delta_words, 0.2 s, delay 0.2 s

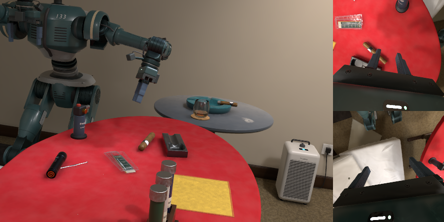R -558 185 1493, 0 100 0, 99 0 -16, 110. L -74 333 1304, -26 93 -26, -28 19 94, 42. Camera 482, 3 27 96, 99 -10 0

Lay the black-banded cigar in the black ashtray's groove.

R right 0 L right 33 down 34 near 49 tipaway 1 ccw 26 tipleft 5
